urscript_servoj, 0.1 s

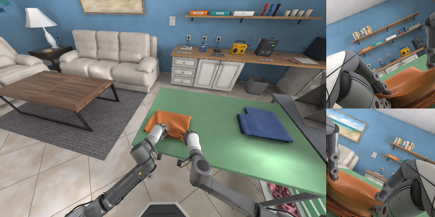R joints 1 34 -53 117 -58 -57 94, 513 -143 45, 68 11 -72, 73 -13 67, 0, tips 17 41 135, 24 55 136, 6 56 136, -11 52 131. L joints 5 16 -46 109 -28 -28 52, 547 -31 48, 52 -45 -73, -69 28 -67, 3, tips 16 -36 135, 26 -55 136, 7 -56 137, -11 -52 131. Torso joints 713. Base. Camera 136 -2 636, 73 -1 -68, -2 -100 0
servoj([0.0140, 0.5938, -0.9180, 2.0380, -1.0154, -0.9969, 1.6435]) # right
rq_move(255) # right
set_thumb([0.017, 0.041, 0.135]) # right
set_index([0.024, 0.055, 0.136]) # right
set_middle([0.006, 0.056, 0.136]) # right
set_ring([-0.011, 0.052, 0.131]) # right
servoj([0.0828, 0.2732, -0.8074, 1.9044, -0.4847, -0.4808, 0.9053]) # left
rq_move(247) # left
set_thumb([0.016, -0.036, 0.135]) # left
set_index([0.026, -0.055, 0.136]) # left
set_middle([0.007, -0.056, 0.137]) # left
set_ring([-0.011, -0.052, 0.131]) # left
set_torso([0.713])
set_base([0.000, 0.000, 0.0000])

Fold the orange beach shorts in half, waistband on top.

servoj([0.0150, 0.5956, -0.9191, 2.0538, -0.9900, -1.0077, 1.6214]) # right
rq_move(217) # right
set_thumb([0.014, 0.027, 0.134]) # right
set_index([0.026, 0.073, 0.138]) # right
set_middle([0.007, 0.077, 0.137]) # right
set_ring([-0.011, 0.078, 0.134]) # right
servoj([0.0940, 0.2868, -0.8209, 1.9226, -0.4669, -0.5162, 0.9039]) # left
rq_move(255) # left
set_thumb([0.014, -0.033, 0.132]) # left
set_index([0.026, -0.070, 0.137]) # left
set_middle([0.007, -0.073, 0.137]) # left
set_ring([-0.012, -0.076, 0.133]) # left
set_base([0.000, 0.000, 0.0001])
